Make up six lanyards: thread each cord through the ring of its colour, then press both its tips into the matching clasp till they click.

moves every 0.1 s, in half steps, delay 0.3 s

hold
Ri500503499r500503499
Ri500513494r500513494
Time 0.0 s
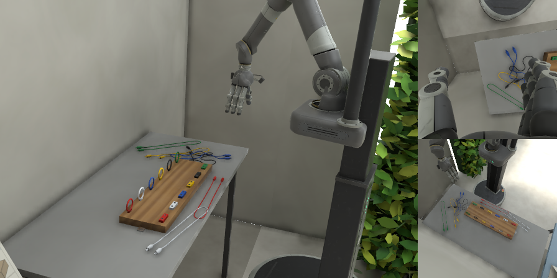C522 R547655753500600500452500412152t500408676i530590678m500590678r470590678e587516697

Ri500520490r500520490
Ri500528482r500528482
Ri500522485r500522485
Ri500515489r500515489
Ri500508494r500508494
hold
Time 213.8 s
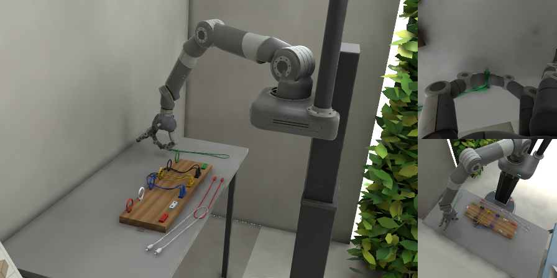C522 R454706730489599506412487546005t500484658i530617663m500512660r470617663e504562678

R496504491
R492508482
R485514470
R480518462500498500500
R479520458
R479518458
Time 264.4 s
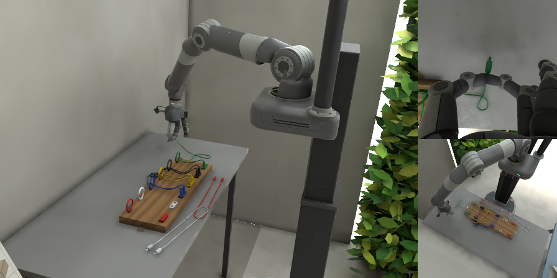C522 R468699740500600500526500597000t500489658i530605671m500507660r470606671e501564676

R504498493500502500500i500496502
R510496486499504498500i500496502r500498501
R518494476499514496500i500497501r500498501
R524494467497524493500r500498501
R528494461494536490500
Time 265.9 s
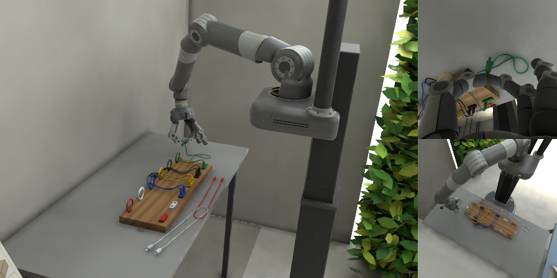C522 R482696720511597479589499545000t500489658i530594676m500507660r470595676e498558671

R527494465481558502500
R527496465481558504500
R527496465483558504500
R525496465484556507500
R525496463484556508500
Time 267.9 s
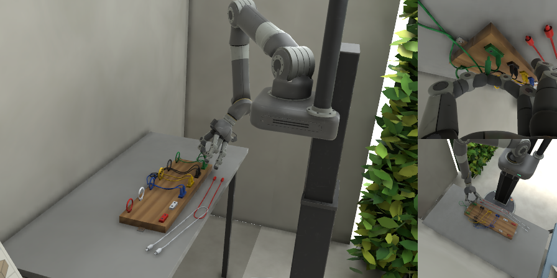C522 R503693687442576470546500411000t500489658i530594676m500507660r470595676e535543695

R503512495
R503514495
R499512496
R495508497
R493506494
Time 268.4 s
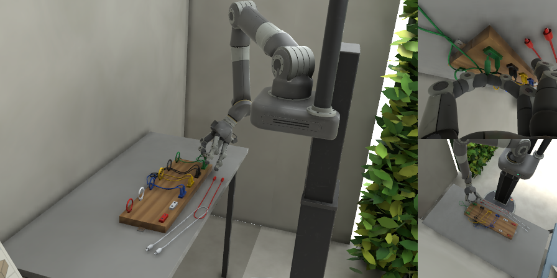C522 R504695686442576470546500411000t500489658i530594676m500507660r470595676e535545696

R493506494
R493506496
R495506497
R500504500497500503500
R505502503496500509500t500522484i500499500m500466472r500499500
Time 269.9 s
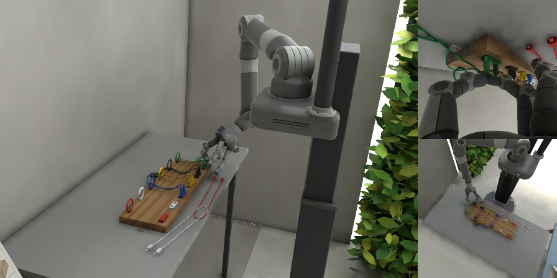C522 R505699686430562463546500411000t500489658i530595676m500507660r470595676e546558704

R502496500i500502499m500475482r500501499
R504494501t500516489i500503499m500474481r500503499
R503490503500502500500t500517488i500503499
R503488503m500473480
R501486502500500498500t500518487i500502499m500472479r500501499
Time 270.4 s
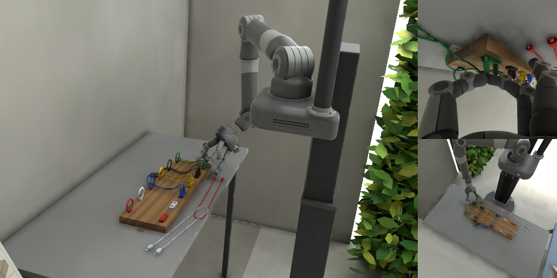C522 R505699686430561464546500411000t500489659i530591678m500507661r470590678e547558704

R498486500501500494500m500472478
R492486498505500487500t500519487m500471478
R488486499511500480500t500519486m500470477
R484490498511500478500t500520485m500469475
R486492499508500481500t500522484m500467472
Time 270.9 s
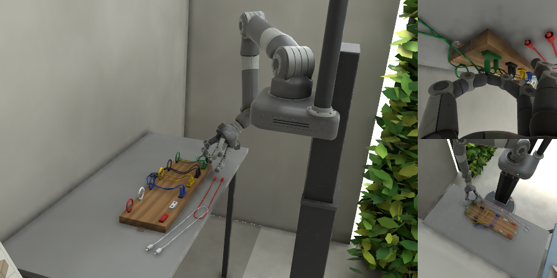C522 R506696687430562464545500411000t500489659i530594677m500507661r470593677e546554703

Rt500522483m500466471
R500498500503498497500
Rt500523483m500465470
R498500500500500500500t500523482m500465469
Rm500464468
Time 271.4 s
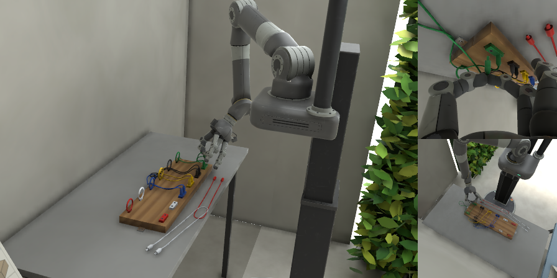C522 R503693687441575470545499411000t500489658i530594676m500507661r470594676e536543696

Rt500524481
Rm500463467
Rt500525480m500462466
hold
R502502499
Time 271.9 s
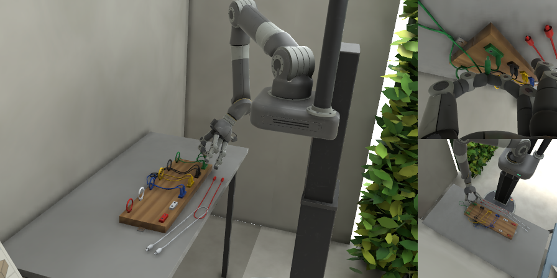C522 R503693687442576470545500411000t500489658i530594676m500507661r470594676e535543695

R503506497
R503512495
R503514495
R501512494
R497508495
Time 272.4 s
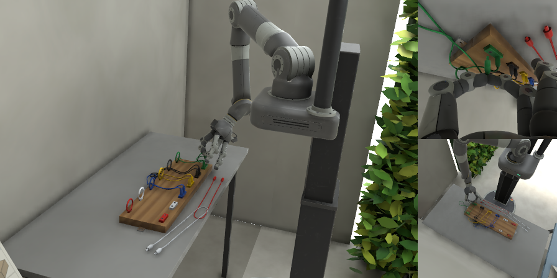C522 R504694686442576470545500411000t500489658i530594676m500507661r470594676e535544696

R493506494
R493506496
R493506496
R493506496
R495506497
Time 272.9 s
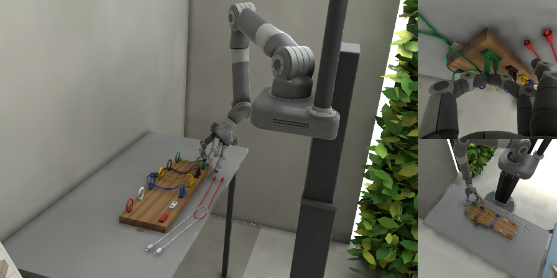C522 R503697685442576470545500411000t500489658i530594676m500507661r470594676e535546696

R497504497
R499504498
R498502500
hold
R500502500
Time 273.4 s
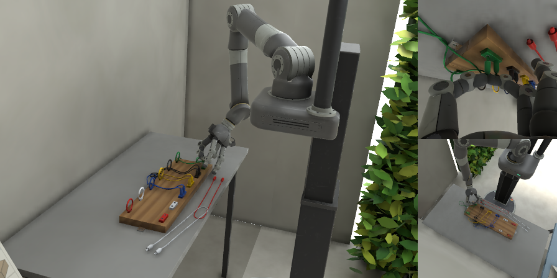C522 R502698684442576470546500411000t500489658i530594676m500507661r470594676e534548696

hold
hold
R502502500
R507502504499500506500
R513502507495500511500
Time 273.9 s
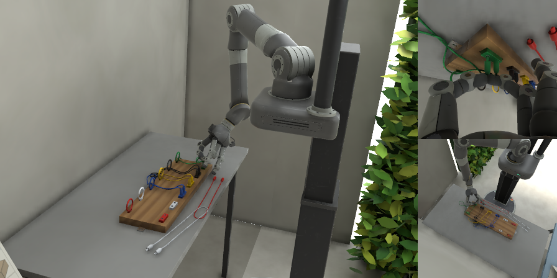C522 R501698684442576470546500411000t500489658i530594676m500507661r470594676e534548696

R516502510492500515500
R518504510490500516500
R518506510492502517500
R516508510492502515500
R512510509494502509500
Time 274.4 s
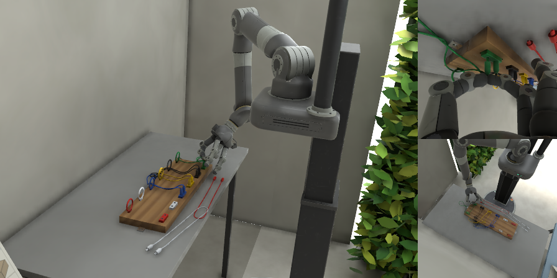C522 R503698685436569467546500411000t500489658i530594676m500507661r470594676e539551699

hold
R501508502500500502500
R500508500
hold
R500512502
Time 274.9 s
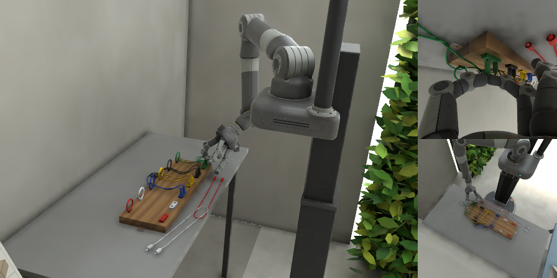C522 R506698686430562464545500411000t500489658i530594676m500507661r470594676e547557704

R500518502
R501524504
R501528506
R501526502
hold
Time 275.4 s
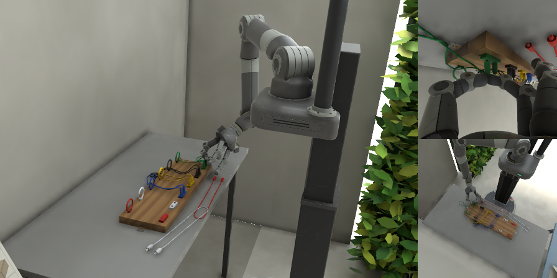C522 R505699686430561464546500411000t500489658i530594676m500507660r470594676e547558704

R502526500
hold
R504520499
R502510499
R502502499
R502492499
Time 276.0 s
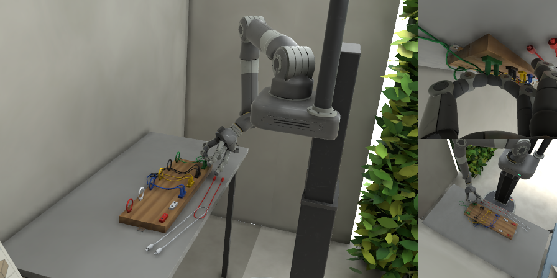C522 R505699686430561464546500411000t500489658i530594676m500507660r470594676e547559704

R500490498
R500494500
Rt500522483i500498501m500465471r500498501
Rt500519486i500492503m500469476r500493503
Rt500517488i500491503m500473480r500492503
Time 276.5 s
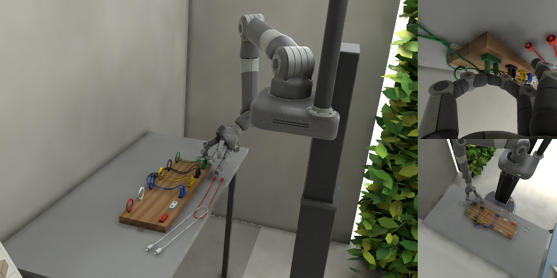C522 R506698686430561464545500411000t500489658i530594676m500507661r470594676e547557704

Rt500514490i500498501m500477483r500498501
R498502500t500504495i500518492m500492492r500516493
Rt500493499i500532483m500507498r500530484
R500502500t500490500i500522488m500512499r500531481
Rt500489500i500516489m500514500r500521485
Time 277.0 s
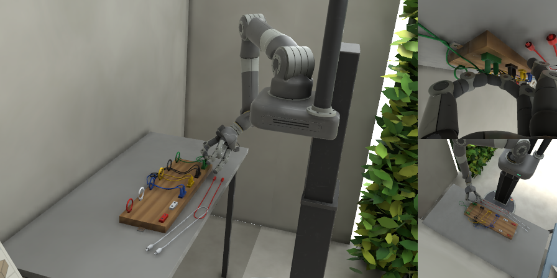C522 R506697686430561464545500411000t500489659i530587679m500507661r470588679e547557704

Rt500493500i500511491m500509501r500511491
R501498502t500497500i500510492m500503501
R503492503
R507484504
R511478505t500501500
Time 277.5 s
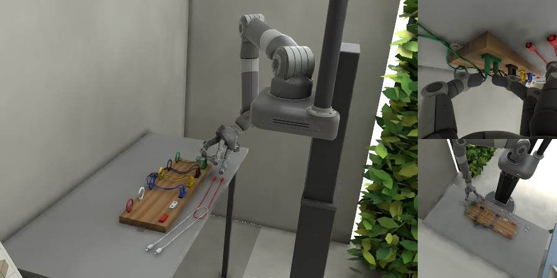C522 R506698686430561464545500411018t500479658i530618662m500520660r470622659e547557704

R507480496503500497500
R498486483504500493500
R486486462505504487500
R477480439511506478500
R476480427513512472500
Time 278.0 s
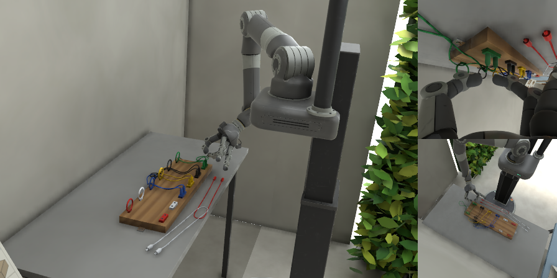C522 R507694687430562465545500411018t500478658i530625657m500520660r470624657e547552703

R479484425511518472500e459438455
R480486427510520474500
R482488436507524477500
R481494440505528479500
R483496442504532476500
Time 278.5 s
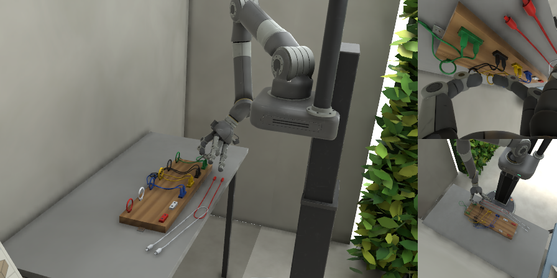C522 R502689671442578477536500407017t500479658i530625657m500519660r470624657e536537693

R483496442504534476500
R481498440504536476500
R478498435502538474500
R477498431498542473500
R476498429496544472500
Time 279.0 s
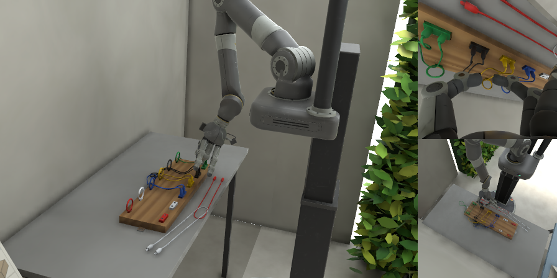C522 R498688656455589494513499401017t500479658i530625657m500519660r470624657e517529675

R476498427495544470500
R475498422492546471500
R472498417489550475500
R469498413489552479500
R468500408491554486500
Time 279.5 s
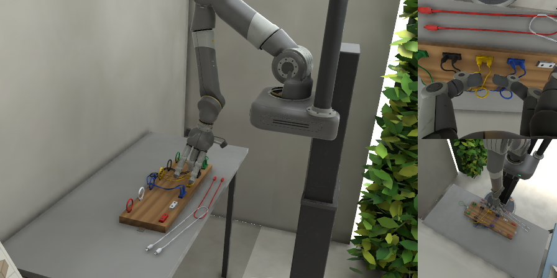C522 R493687636482598505470500404017t500479658i530625657m500519660r470624657e499521642

R470502402494556492500
R472502401497556497500
R472502403500558500500
R470504402500558500500
R468504400500556500500e524514382
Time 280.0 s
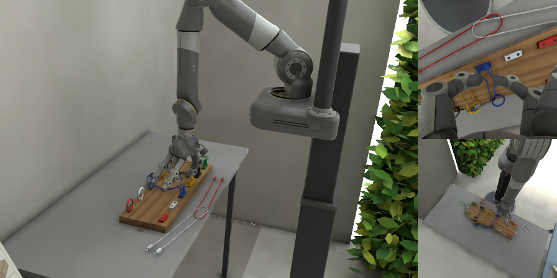C522 R485687610500600500427500432017t500479658i530625657m500519660r470624657e494520611

R468506400500556500500e528518391
R470510400500560502500e534526393
R472516401500558502500e538534392
R472522401500554500500e542544393
R471530405500546500500
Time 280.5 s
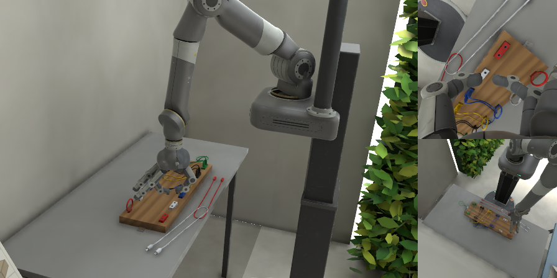C522 R478688585501600500403501476017t500479658i530625657m500519660r470624657e499523577

R474540412500536502500
R477546423500522502500
R480546436500512502500
R486536456
R493522476
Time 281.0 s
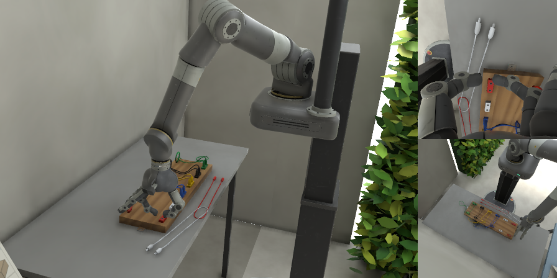C522 R469696556501600500404501529017t500479658i530625657m500519660r470624657e510537549

R498510491
R499502498
hold
R500500500
hold
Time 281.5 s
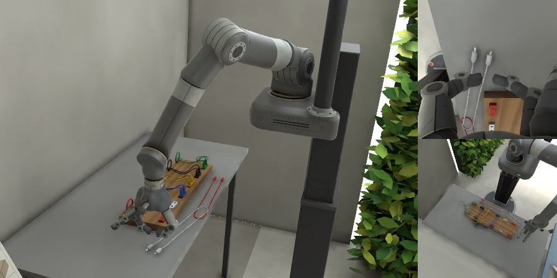C522 R466704545500600500406500534017t500479658i530625657m500519660r470624657e513548542

R500508500500502500500
R502518500500504500500
R502528500500504500500
R500536498500506500500
R500534498
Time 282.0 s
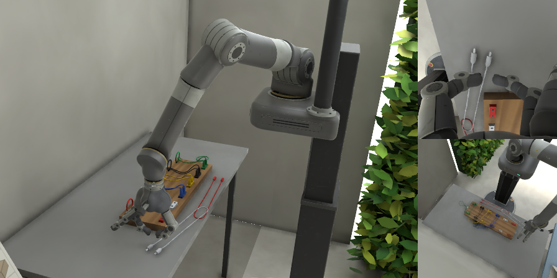C522 R466706545500600500406500535017t500479658i530625657m500519660r470624657e512549542

R502528500t500501500m500498500
R500518500t500505500m500495500
R500512502m500495500
Rm500495500
Rt500504500m500495500
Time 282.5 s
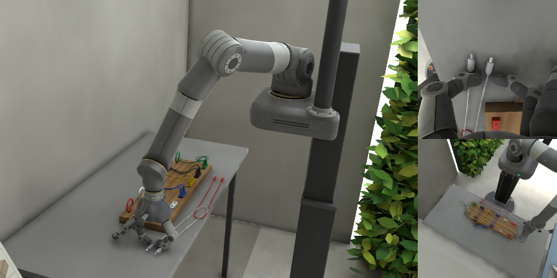C522 R466714544500600500408500538016t500479658i530625657m500519660r470624657e510556541

Rm500495500
Rt500504500m500495500
Rt500504500m500495500
Rt500504500m500495500
Rt500504500m500495500
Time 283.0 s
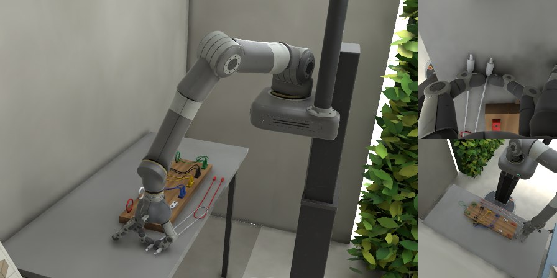C522 R466715544500600500407500538005t500483658i530625657m500512660r470624657e509557542

Rt500504500m500500501
Rt500504500m500501500
Rt500505500
R502502500
R500496500t500501499m500498499
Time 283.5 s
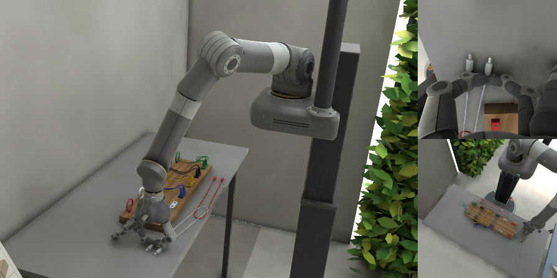C522 R466715544500600500408500538000t500487658i530625657m500508660r470624657e509557542

R498482501t500510493i500497502m500481489r500496503e510490494
R498466501t500518486i500494505m500469476r500493506
R500452500t500522483i500492507m500466471r500492506
R502444500t500523483i500492506m500466470r500492506
R502450500i500492506m500466471r500492506
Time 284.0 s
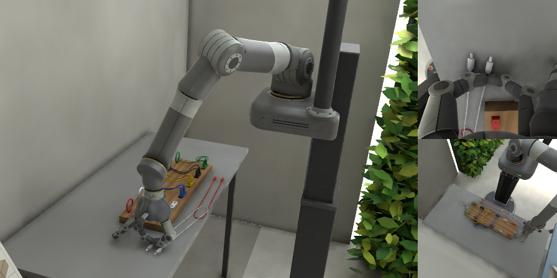C522 R466712544500600500408500538000t500490657i530623659m500507659r470622659e510556541

R500464500i500492506r500492505
R498480500i500492505r500492505
Rt500521484i500492505m500466472r500492505
Rt500517486i500492505m500471476r500492505
Rt500514489i500492505m500475481r500492505
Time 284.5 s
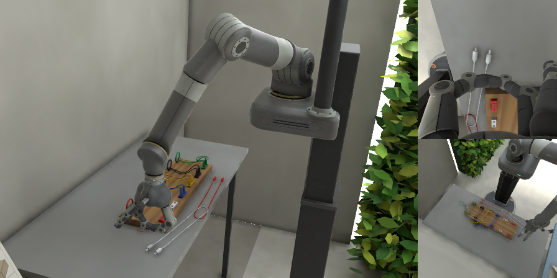C522 R466700544500600500408500538000t500491656i530612667m500507658r470610668e514545541

Rt500510492i500492505m500480486r500491504
R495500503t500507494i500491504m500486490r500491504
R484498507500498500500t500503496i500491504m500491494r500491504
R464496512497490503500t500500498i500491504m500498497r500491504
R444496518497482505500t500496501i500492503m500504501r500491503
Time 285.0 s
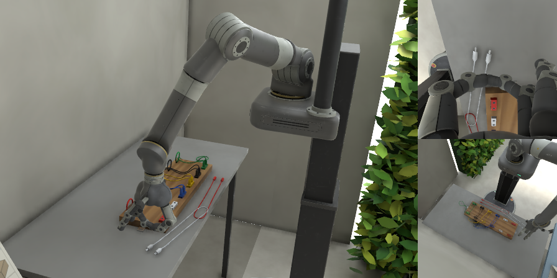C522 R466700544500600500407500538000t500490656i530599675m500506658r470598675e515545541

R426498526494470509500i500501499m500504501r500501500
R413500529491458512500t500497501i500509495r500511495
R406498531487452513500t500505497i500517492m500491495r500518492e425500593
R406500531485448513500t500496501i500522488m500505502r500522488e423504609
R410502534483448512500t500501501i500527482m500501502r500527482e424514620
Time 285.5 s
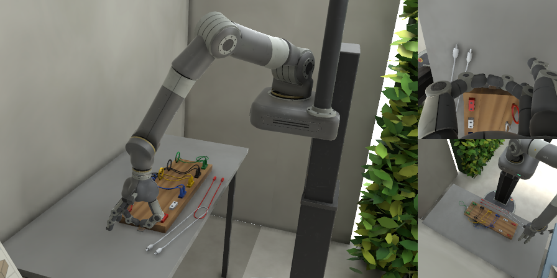C522 R451699549495600496402496520000t500486656i530590679m500510658r470589678e507545548

R411502537481448512500t500500502m500502503e432524624
R419502547481446510500i500512490
R429500557480446508500t500503500m500498500
R447502570478448505500t500503500m500498500
R466500582479448503500t500505497i500499501m500490494r500499501
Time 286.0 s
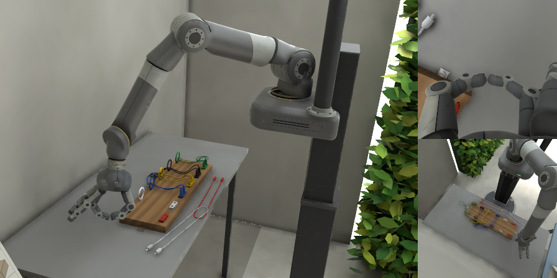C522 R426699558491597478405485471001t500486657i530622659m500510660r470622659e487548577

R492500586479448501500t500514490i500493506m500476482r500494505
R512500587480446499500t500521484m500467471r500493506
R527500585480446497500t500516488i500492506m500474479r500492506
R536500584481448495500t500512492i500492506m500479485r500492506e498550567
R540502583483450492500t500508494i500492506m500485489r500492506e502554552
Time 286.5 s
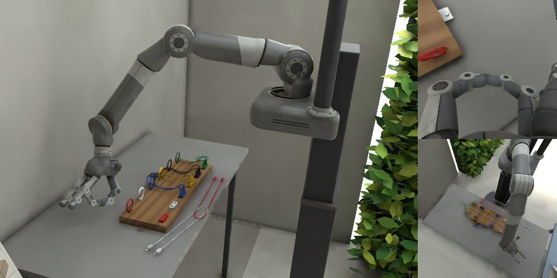C522 R417699578504591459432472432000t500489656i530621660m500506658r470621660e478560609

R543502580485452492500t500504496i500492505m500490493r500492505
R539504571487462493500t500500498i500492505m500496496r500492505
R533506559492472492500t500497500i500492505m500502500r500492505
R525504541495482495500t500495502i500492505m500505502r500492505
R515504524r500492505
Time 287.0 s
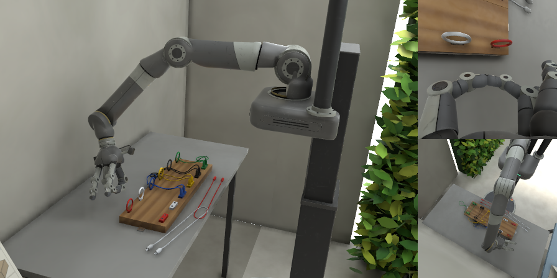C522 R427699601529583453469461413000t500489655i530609669m500506657r470609668e478572628

R508502510t500498501i500500499m500501501r500499500
Rt500510494i500505496m500484490r500505497
R500500500t500520487i500505497m500471477r500505497
Rt500523484i500499501m500469473r500499500
Rt500493503i500520486m500512505r500519487
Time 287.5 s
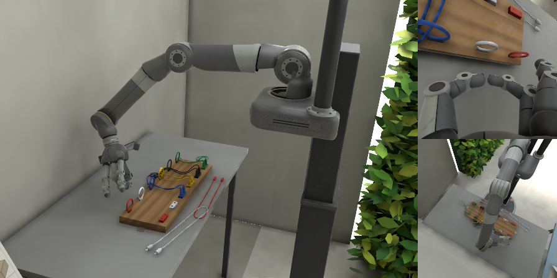C522 R432700610536581453477459412003t500484657i530601674m500510659r470600674e479578633

R503494497t500485504i500518487m500519505
R504488491502502500500t500484504i500516489r500518487
R508476481504508501500t500489502i500507494m500512502r500507494
R515464471505518503500t500496501e502416490
R522458460509530504500t500500501i500502498m500499500r500503497
